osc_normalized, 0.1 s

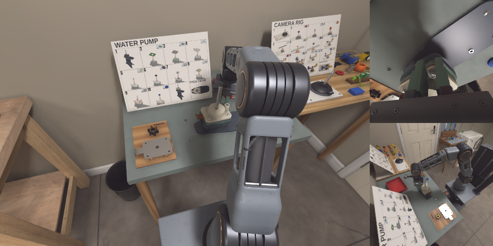R 520 -147 99, -2 3 -100, -48 -88 -2, 15. Base. Head -14 49. Camera 16 147 590, 64 -16 -75, -25 -97 0

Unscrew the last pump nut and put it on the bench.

[-0.011, -0.011, 0.000, -0.005, 0.008, -0.300, 0.48, 0.000, 0.000, 0.000, 0.000, 0.000]
